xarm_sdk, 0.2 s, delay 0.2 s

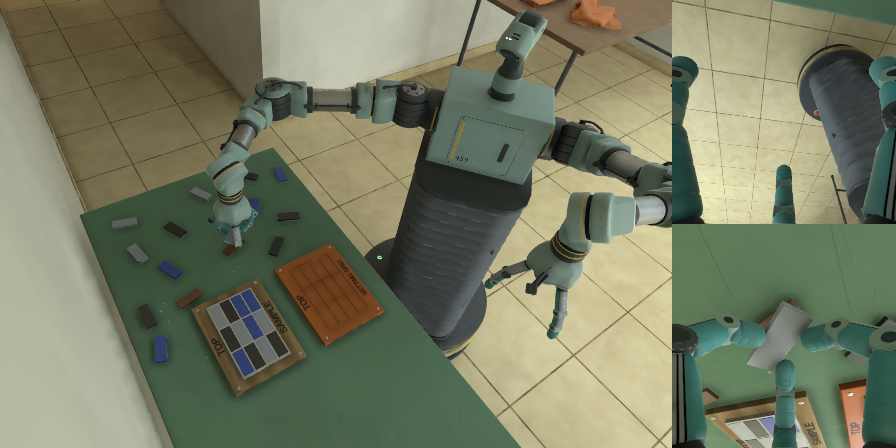R 434 -571 845, 0 0 -100, -5 100 0, 31, tips 0 -26 132, 19 13 131, -19 12 131. L 533 129 1077, 0 0 -100, 0 -100 0, 142, tips 0 82 147, 71 -41 147, -71 -41 147. Base. Camera 1123 -160 1830, -64 -13 -76, -29 95 8
right.set_servo_cartesian([434.1, -571.4, 845.1, 180.0, 0.0, -177.0])
right.set_gripper_position(186)
right.move_thumb(0.0, -25.6, 132.4)
right.move_index(18.8, 12.7, 131.4)
right.move_middle(-18.7, 12.3, 131.4)
left.set_servo_cartesian([532.9, 129.3, 1077.3, 180.0, 0.1, 0.0])
left.set_gripper_position(850)
left.move_thumb(0.0, 82.0, 146.6)
left.move_index(71.1, -41.0, 146.5)
left.move_middle(-71.1, -41.1, 146.5)
base.move(0.0, 0.0, 0.0)

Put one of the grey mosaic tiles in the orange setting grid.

right.set_servo_cartesian([451.6, -490.9, 845.8, 179.8, 0.2, -158.7])
right.set_gripper_position(97)
right.move_thumb(0.0, -22.6, 130.7)
right.move_index(18.1, 10.0, 130.1)
right.move_middle(-17.7, 10.7, 130.4)
left.set_servo_cartesian([533.0, 128.8, 1077.3, 180.0, 0.1, 0.0])
